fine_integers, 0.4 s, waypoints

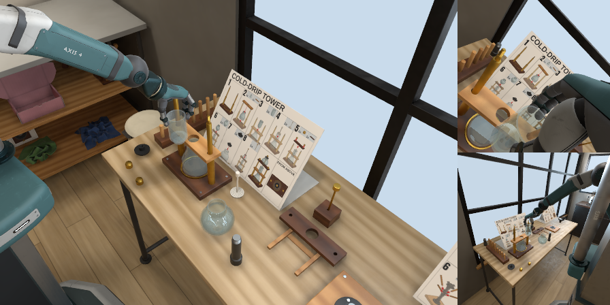R 160 589 288, 0 -1 -100, 20 98 -1, 48, tips 15 13 125, 21 77 126, 4 77 126. Base. Camera 833 18 993, -46 55 -70, 77 64 0
16035,58948,28804,-3090,-31235,130,4842,1543,1341,12460,2083,7684,12559,394,7682,12551,0,0,0

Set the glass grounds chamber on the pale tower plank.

15558,64975,27441,-2736,-31298,-12,3358,1634,3013,12241,2104,6571,12425,421,7088,12426,-2,1,2
